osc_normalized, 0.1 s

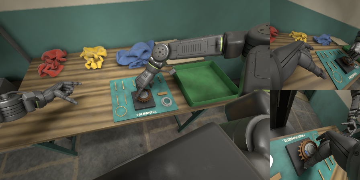R 401 -196 90, 1 -1 -100, -29 96 -1, 61, tips 12 -10 103, 12 89 104, 6 37 62, -9 34 55, -18 32 50. L 472 90 150, -24 -81 -54, -96 29 -1, 61, tips 13 11 103, 13 -89 104, 5 -37 63, -8 -33 56, -18 -33 50. Base. Head -23 54. Camera 121 -28 560, 53 -23 -81, -39 -92 0

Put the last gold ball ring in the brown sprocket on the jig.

[0.003, 0.088, -0.004, 0.000, 0.002, 0.153, -0.34, 0.000, 0.042, 0.010, 0.000, -0.042, 0.009, 0.000, 0.000, 0.000, 0.000, 0.000, 0.000, 0.000, 0.000, 0.000, 0.000, 0.000, 0.000, 0.000, 0.000, 0.000, -0.52, 0.000, 0.000, 0.000, 0.000, 0.000, 0.000, 0.000, 0.000, 0.000, 0.000, 0.000, 0.000, 0.000, 0.000, 0.000, 0.000, 0.000, 0.000, 0.000, 0.000]
